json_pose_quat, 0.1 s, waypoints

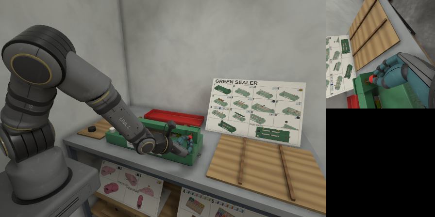R 412 -329 99, 100 -3 -3, -4 -62 -78, 3, tips 12 31 104, 20 47 105, 5 46 104. Base. Camera -125 -499 437, 84 43 -34, 44 -90 -3
{"arm": {"position": [0.412, -0.329, 0.099], "rotation": [0.292, -0.640, 0.322, -0.634], "gripper": 0.003, "thumb": [0.012, 0.031, 0.104], "index": [0.020, 0.047, 0.105], "middle": [0.005, 0.046, 0.104]}, "base": [0.000, 0.000, 0.000]}

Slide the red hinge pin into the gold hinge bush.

{"arm": {"position": [0.429, -0.329, 0.100], "rotation": [0.297, -0.635, 0.323, -0.636], "gripper": 0.000, "thumb": [0.013, 0.037, 0.102], "index": [0.020, 0.044, 0.104], "middle": [0.005, 0.045, 0.104]}}
